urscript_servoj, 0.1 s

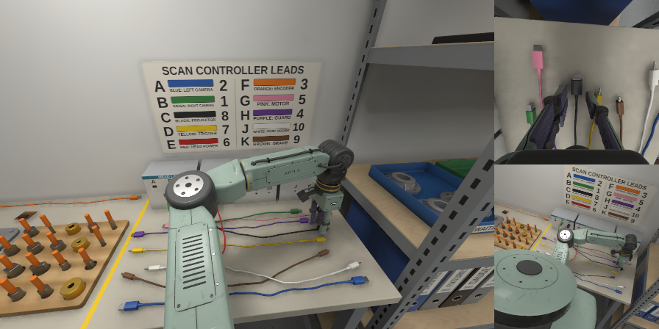R joints -16 101 84 97 -102 -93 5, 663 -290 19, 0 -3 -100, -100 -6 0, 32. Torso joints 598. Base. Camera 246 -10 491, 86 -10 -49, -11 -99 0
servoj([-0.2878, 1.7615, 1.4591, 1.6880, -1.7774, -1.6245, 0.0940])
rq_move(187)
set_torso([0.598])
set_base([0.000, 0.000, 0.0000])

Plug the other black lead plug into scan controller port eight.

servoj([-0.2900, 1.7631, 1.4799, 1.6943, -1.7768, -1.6028, 0.0936])
set_torso([0.597])
set_base([0.000, 0.000, 0.0001])
